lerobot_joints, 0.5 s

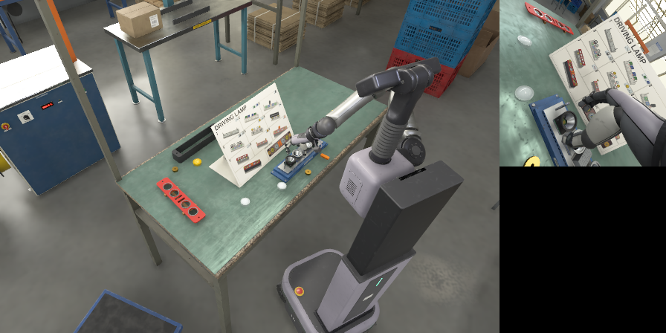R joints 126 24 54 130 -119 -40 80, 388 66 926, 0 -1 -100, 75 66 0, 53, tips 12 7 105, 20 72 105, 6 72 105, -8 34 55. Torso joints 745. Base. Camera -415 685 1915, 61 -30 -74, -43 -90 1
{"j1.pos": 125.6, "j2.pos": 24.3, "j3.pos": 54.3, "j4.pos": 129.6, "j5.pos": -119.2, "j6.pos": -40.0, "j7.pos": 80.0, "grip.pos": 65, "thumb_x.pos": 12.2, "thumb_y.pos": 6.8, "thumb_z.pos": 104.6, "index_x.pos": 19.7, "index_y.pos": 71.7, "index_z.pos": 105.4, "middle_x.pos": 5.7, "middle_y.pos": 72.4, "middle_z.pos": 105.2, "ring_x.pos": -8.2, "ring_y.pos": 34.0, "ring_z.pos": 55.1, "t1.pos": 745.2, "forward.pos": 0.0, "left.pos": 0.0, "turn_left.pos": 0.0}

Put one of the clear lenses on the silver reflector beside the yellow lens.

{"j1.pos": 116.4, "j2.pos": 8.1, "j3.pos": 61.0, "j4.pos": 124.5, "j5.pos": -126.3, "j6.pos": -42.8, "j7.pos": 86.2, "grip.pos": 66, "thumb_x.pos": 12.2, "thumb_y.pos": 6.5, "thumb_z.pos": 104.6, "index_x.pos": 19.6, "index_y.pos": 71.9, "index_z.pos": 105.4, "middle_x.pos": 5.6, "middle_y.pos": 72.6, "middle_z.pos": 105.2, "ring_x.pos": -8.2, "ring_y.pos": 33.6, "ring_z.pos": 54.7, "t1.pos": 745.1, "forward.pos": 0.0, "left.pos": 0.0, "turn_left.pos": 0.0}
